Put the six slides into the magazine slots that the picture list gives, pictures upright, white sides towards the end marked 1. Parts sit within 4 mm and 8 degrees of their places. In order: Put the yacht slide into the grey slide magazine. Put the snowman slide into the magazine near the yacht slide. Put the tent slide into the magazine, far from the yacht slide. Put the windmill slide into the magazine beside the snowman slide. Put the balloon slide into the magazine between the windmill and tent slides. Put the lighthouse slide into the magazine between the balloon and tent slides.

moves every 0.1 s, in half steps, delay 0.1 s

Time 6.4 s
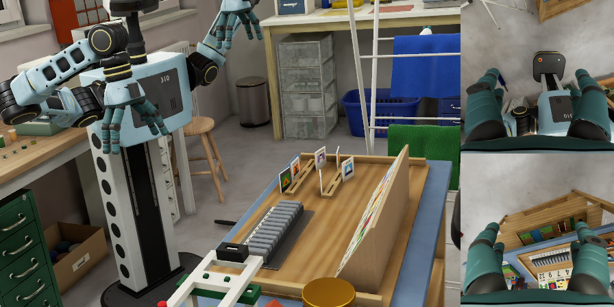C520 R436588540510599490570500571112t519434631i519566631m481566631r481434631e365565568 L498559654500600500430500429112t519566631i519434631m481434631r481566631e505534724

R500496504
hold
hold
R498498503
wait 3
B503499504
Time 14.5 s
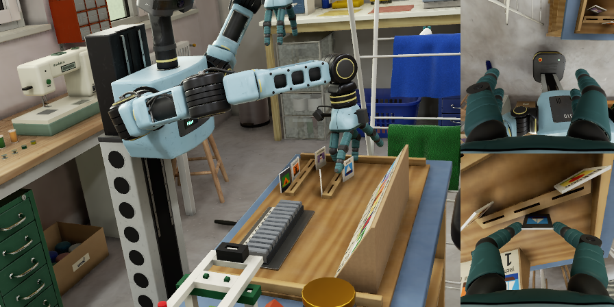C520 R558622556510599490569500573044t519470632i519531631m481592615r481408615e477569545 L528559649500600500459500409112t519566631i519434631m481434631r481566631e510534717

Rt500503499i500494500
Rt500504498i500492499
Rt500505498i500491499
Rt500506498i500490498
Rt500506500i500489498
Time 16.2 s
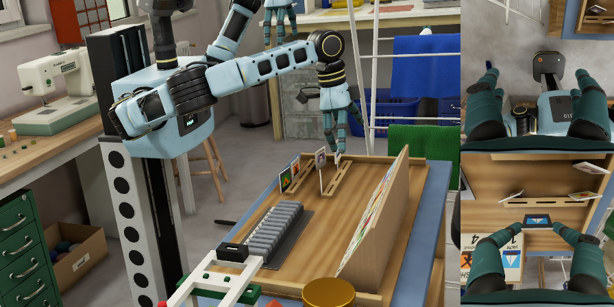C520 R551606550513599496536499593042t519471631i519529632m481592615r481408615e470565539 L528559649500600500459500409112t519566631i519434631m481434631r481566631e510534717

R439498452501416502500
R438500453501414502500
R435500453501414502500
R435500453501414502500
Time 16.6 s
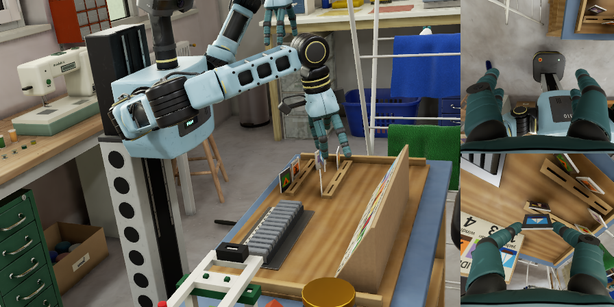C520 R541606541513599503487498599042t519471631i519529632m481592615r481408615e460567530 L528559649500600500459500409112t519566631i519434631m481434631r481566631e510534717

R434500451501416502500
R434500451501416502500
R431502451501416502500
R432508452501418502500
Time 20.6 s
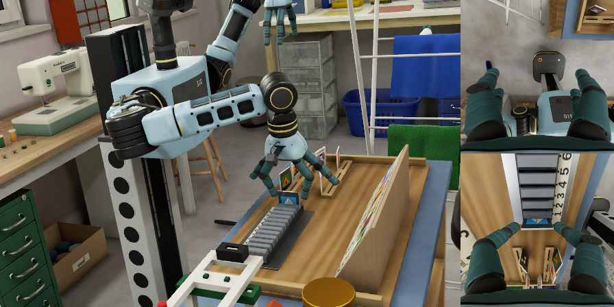C520 R517620524504599512409499541055t519463631i519534632m481592615r481408615e439578519 L528559649500600500459500409112t519566631i519434631m481434631r481566631e510534717

Rt500504500i500499500
Rt500507500
Rt500505500i500496500
Rt500503500
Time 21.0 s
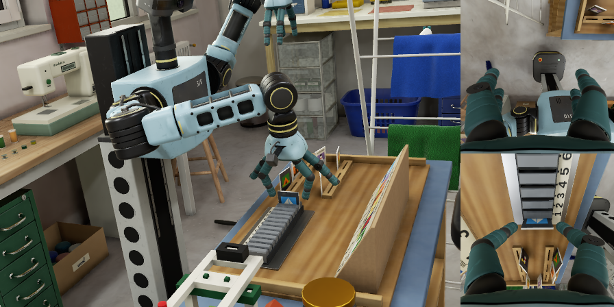C520 R517620524504599512409499541056t519464631i519536632m481592615r481408615e439578519 L528559649500600500459500409112t519566631i519434631m481434631r481566631e510534717

hold
hold
hold
hold
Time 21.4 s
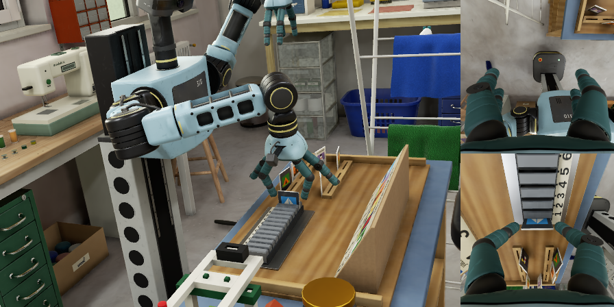C520 R517620524504599512409499541053t519466631i519534632m481592615r481408615e439578519 L528559649500600500459500409112t519566631i519434631m481434631r481566631e510534717

hold
hold
hold
hold
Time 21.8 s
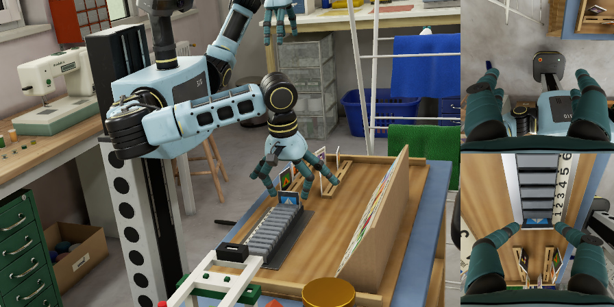C520 R517620524504599512409499541053t519466631i519534632m481592615r481408615e439578519 L528559649500600500459500409112t519566631i519434631m481434631r481566631e510534717

hold
hold
R497496503500502500500
R499492506500504500500
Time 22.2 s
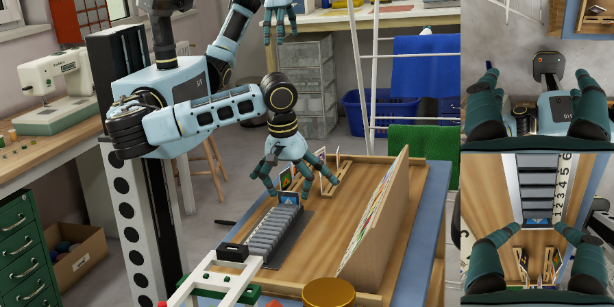C520 R517620524504599512409499541053t519466631i519534632m481592615r481408615e439578519 L528559649500600500459500409112t519566631i519434631m481434631r481566631e510534717

R505486512500510500500
R513480528500524500500
R524476545500540500500
R534480563500558500500
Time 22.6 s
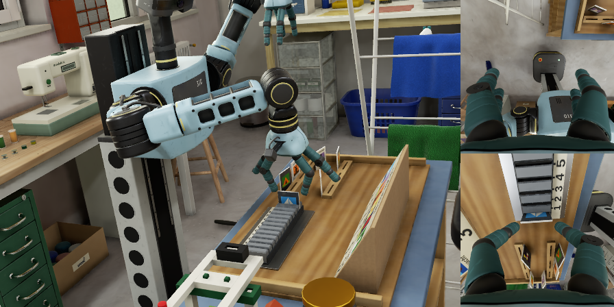C520 R519618526505599512413499549053t519466631i519534632m481592615r481408615e440577519 L528559649500600500459500409112t519566631i519434631m481434631r481566631e510534717

R541486578499570498500
R544494585499578498500e540478517
R546496587500582497500
R544498588502582499500
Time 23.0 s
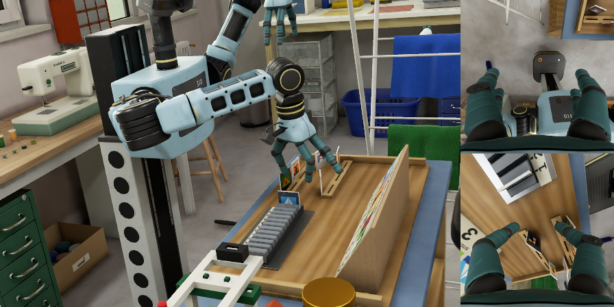C520 R526616539510599508440500580053t519466631i519534632m481592615r481408615e445575521 L528559649500600500459500409112t519566631i519434631m481434631r481566631e510534716

R543498587502582499500
R543498587502584499500
R542498585500584497500
R540500586500584497500
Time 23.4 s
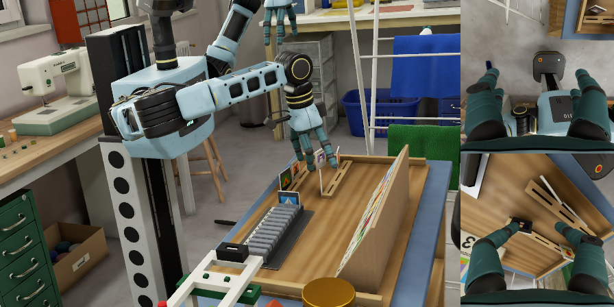C520 R534615553513599502485500599053t519466631i519534632m481592615r481408615e454571526 L528559649500600500459500409112t519566631i519434631m481434631r481566631e510534716

R537500586500582497500
R536498584500582500500
R532498583500580500500
R528498575500574500500
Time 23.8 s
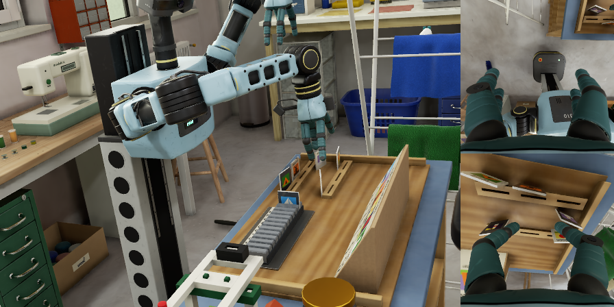C520 R541615568513599495533500594053t519466631i519534632m481592615r481408615e465567534 L528559649500600500459500409112t519566631i519434631m481434631r481566631e510534716

R524500563500562497500
R516500544500542497500
R506500526502524499500e516490523
R502498512502512499500
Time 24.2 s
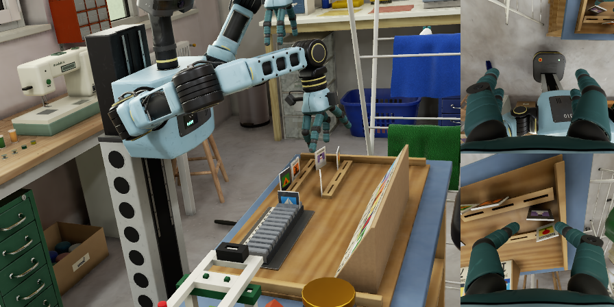C520 R545616578511599491563500578053t519466631i519534632m481592615r481408615e473565542 L528559649500600500459500409112t519566631i519434631m481434631r481566631e510534716

hold
hold
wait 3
R496500498
hold
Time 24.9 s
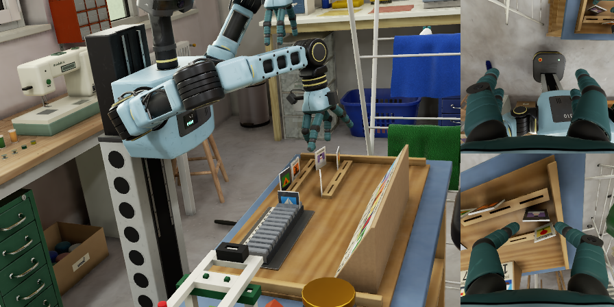C520 R545615579511599491566500575053t519466631i519534632m481592615r481408615e474563544 L528559649500600500459500409112t519566631i519434631m481434631r481566631e510534717

hold
hold
hold
R497502500
R497506500500498500500
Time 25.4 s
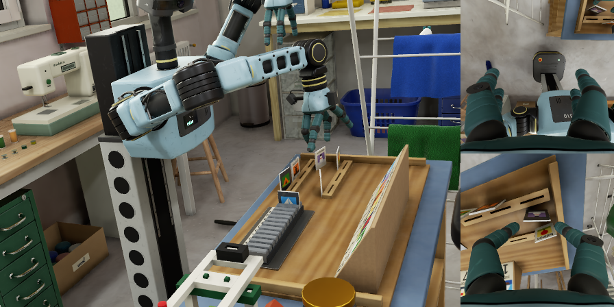C520 R545616579511599491566500576053t519466631i519534632m481592615r481408615e474563544 L528559649500600500459500409112t519566631i519434631m481434631r481566631e510534717

R497514500
R497520500
R497524500
R497524500
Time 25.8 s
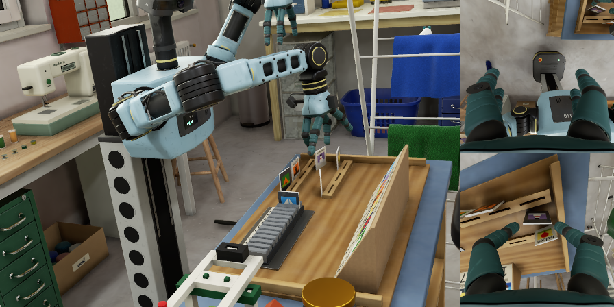C520 R545618579511599491565500576053t519466631i519534632m481592615r481408615e474564543 L528559649500600500459500409112t519566631i519434631m481434631r481566631e510534717

R498520501
R498514501
hold
hold
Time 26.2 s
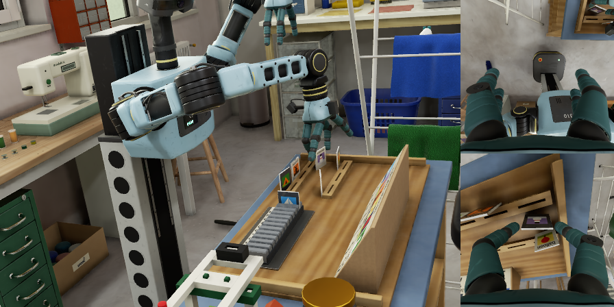C520 R545622579511599491565500576053t519466631i519534632m481592615r481408615e474566543 L528559649500600500459500409112t519566631i519434631m481434631r481566631e510534717

hold
Rt500506500i500494500
hold
hold
Ri500497499
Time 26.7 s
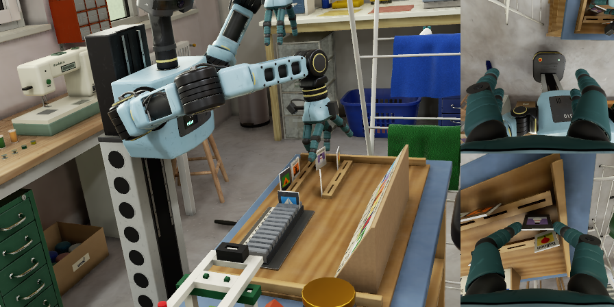C520 R545622579511599491565500576044t519470631i519531632m481592615r481408615e474566543 L528559649500600500459500409112t519566631i519434631m481434631r481566631e510534717

Rt500503499i500495498
Rt500505499i500493498
Rt500506499i500491498
Rt500506499i500490498
Rt500507499i500489498
Ri500488498
hold
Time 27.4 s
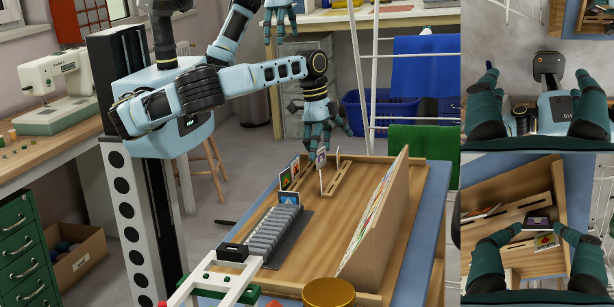C520 R545622579511599491565500576042t519471631i519529631m481592615r481408615e474566543 L528559649500600500459500409112t519566631i519434631m481434631r481566631e510534717

hold
R497488500
R497474500
R496450495500496500500
R493432488500490500500
R486420470500474500500
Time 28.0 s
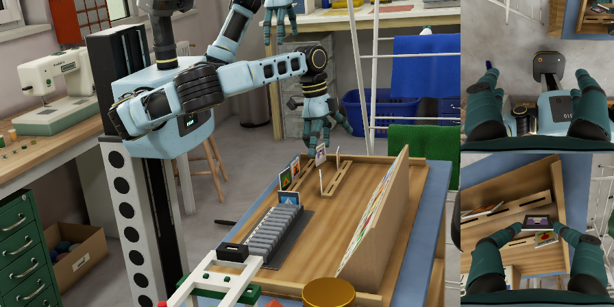C520 R545618578511599491564500576042t519471631i519529631m481592615r481408615e474565543 L528559649500600500459500409112t519566631i519434631m481434631r481566631e510534717

R478416448498458501500
R467428426498438501500
R459444409498424501500
R454468400500416500500
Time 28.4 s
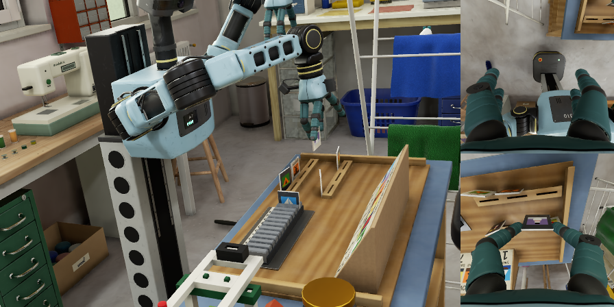C520 R542605571512599494546500589042t519471631i519529631m481592615r481408615e468561539 L528559649500600500459500409112t519566631i519434631m481434631r481566631e510534717

R452484397500412500500
R449496397498410501500
R446500397498410501500
R446500397498410501500
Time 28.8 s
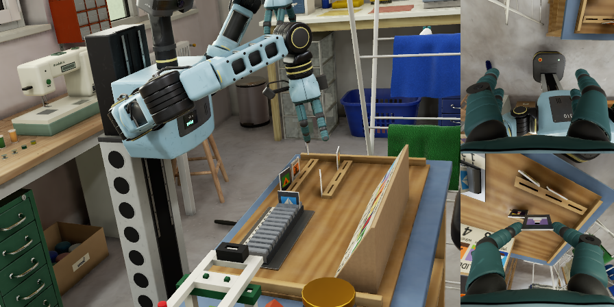C520 R534600554514599501497500600042t519471631i519529631m481592615r481408615e456565529 L528559649500600500459500409112t519566631i519434631m481434631r481566631e510534717

R444500398498410501500
R443500396498410501500
R442502398497410500500
R444514401497414500500
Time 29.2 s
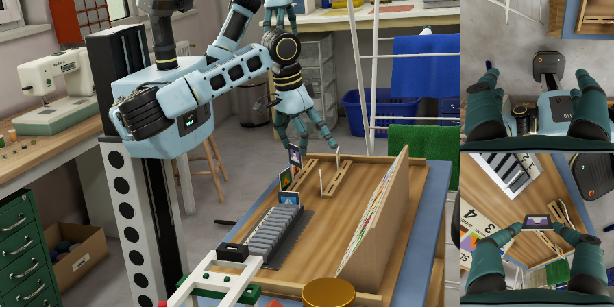C520 R525601536512599508447500585042t519471631i519529631m481592615r481408615e446570523 L528559649500600500459500409112t519566631i519434631m481434631r481566631e510534717

R448528408497422500500e460516486
R457544426498440501500e470518489
R469552450498458501500
R481550474498476501500
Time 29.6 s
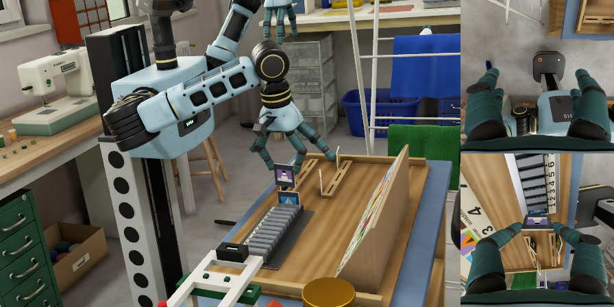C520 R516605520508599512414501551042t519471631i519529631m481592615r481408615e439574520 L528559649500600500459500409112t519566631i519434631m481434631r481566631e510534717

R491540489
R496522498
hold
hold
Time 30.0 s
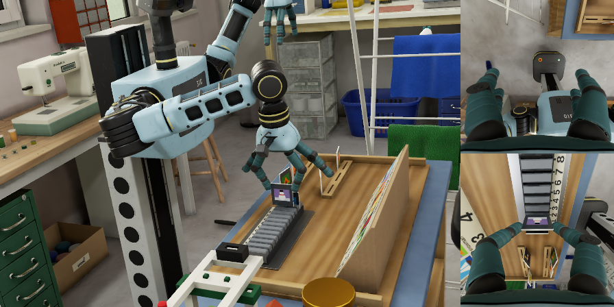C520 R514612516506599512409500542042t519471631i519529631m481592615r481408615e437577519 L528559649500600500459500409112t519566631i519434631m481434631r481566631e510534717

hold
R500498503
hold
R501498504
R501498504
R501498504
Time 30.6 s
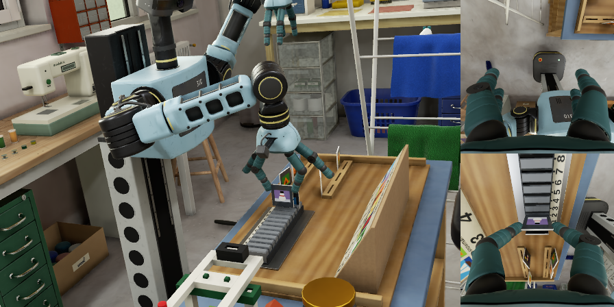C520 R514613516506599512409500542042t519471631i519529631m481592615r481408615e437577519 L528559649500600500459500409112t519566631i519434631m481434631r481566631e510534717

hold
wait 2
R498500501
R497502500
R496506498
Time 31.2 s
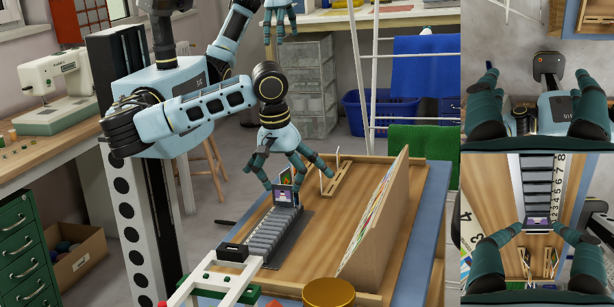C520 R514613517506599512409500542042t519471631i519529631m481592615r481408615e437577519 L528559649500600500459500409112t519566631i519434631m481434631r481566631e510534717

R496510498
R497512500
R498512501
R498512501
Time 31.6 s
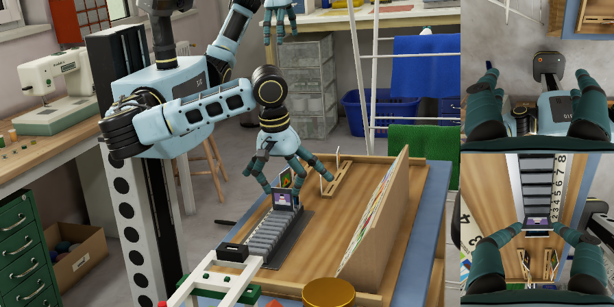C520 R514615516506599512409500542042t519471631i519529631m481592615r481408615e436577519 L528559649500600500459500409112t519566631i519434631m481434631r481566631e510534717

R498512501
R498514501
R500514503
R500512503
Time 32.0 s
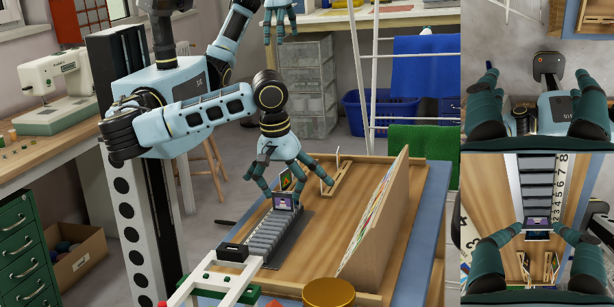C520 R514617516506599512409500542042t519471631i519529631m481592615r481408615e436578519 L528559649500600500459500409112t519566631i519434631m481434631r481566631e510534717

R500512503
R498512501
R498510501
hold
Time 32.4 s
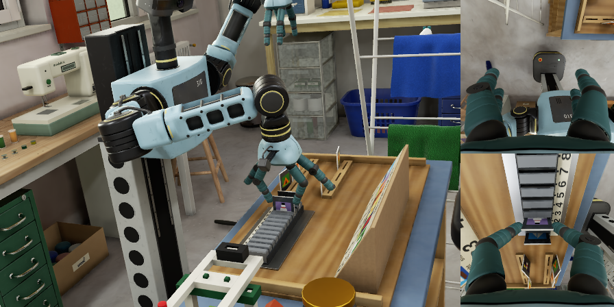C520 R514619516506599512409500542042t519471631i519529631m481592615r481408615e436579518 L528559649500600500459500409112t519566631i519434631m481434631r481566631e510534717

hold
hold
Rt500494500i500505500
Rt500488500i500509500
Rt500485499i500511500
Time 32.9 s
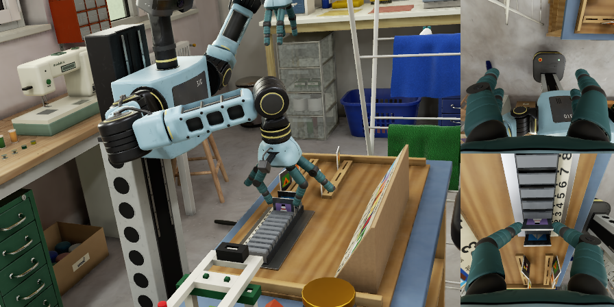C520 R514620516506599512409500542043t519470631i519530631m481592615r481408615e436579518 L528559649500600500459500409112t519566631i519434631m481434631r481566631e510534717

Rt500494500i500506500
Rt500503500i500499500
Rt500507500i500496500
hold
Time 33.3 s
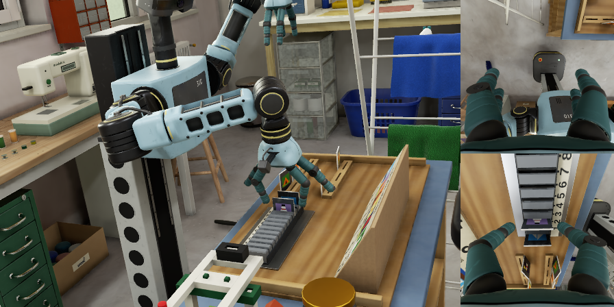C520 R514620516506599512409500542062t519460631i519538631m481592615r481408615e436579518 L528559649500600500459500409112t519566631i519434631m481434631r481566631e510534717

Rt500503500
hold
hold
hold
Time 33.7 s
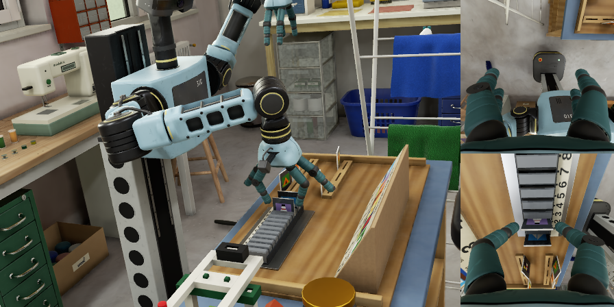C520 R514620516506599512409500542053t519465631i519535631m481592615r481408615e436579518 L528559649500600500459500409112t519566631i519434631m481434631r481566631e510534717

hold
R498490504
R498480507
R501466523500502500500
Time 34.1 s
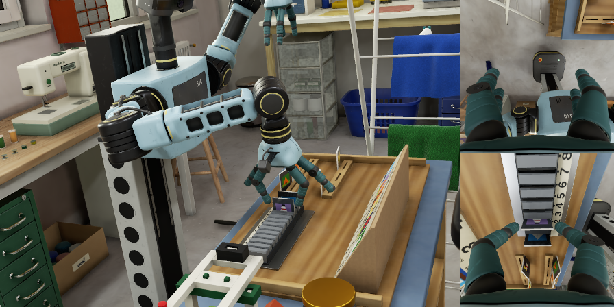C520 R514620516506599512409500542053t519466631i519535631m481592615r481408615e436579518 L528559649500600500459500409112t519566631i519434631m481434631r481566631e510534717

R506456545500504500500
R509458580500510500500
R513468614500514500500
R516482639502518499500e525482508
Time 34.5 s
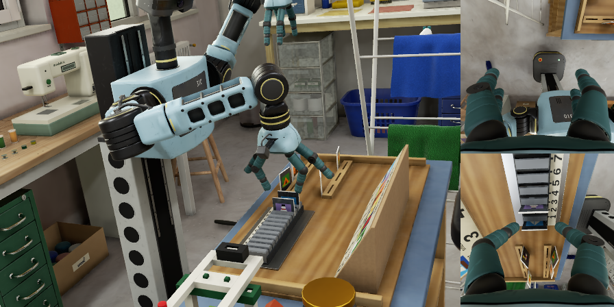C520 R515614522506599511410500545053t519466631i519535631m481592615r481408615e437577519 L528559649500600500459500409112t519566631i519434631m481434631r481566631e510534717

R518494651502520499500e532484510
R515508641503518500500e539486512
R512518622503516500500e539490512
R509520583503512500500
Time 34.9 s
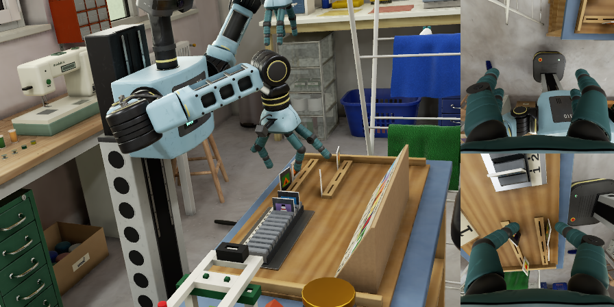C520 R518612546508599510416501554053t519466631i519535631m481592615r481408615e442574520 L528559649500600500459500409112t519566631i519434631m481434631r481566631e510534716

R505518550
R501512523
hold
R498502504
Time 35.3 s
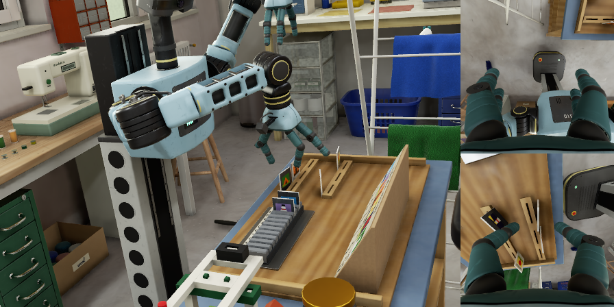C520 R519615557508599511419500558053t519466631i519535631m481592615r481408615e445574522 L528559649500600500459500409112t519566631i519434631m481434631r481566631e510534716

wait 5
R497500500
hold
hold
hold
R497502500
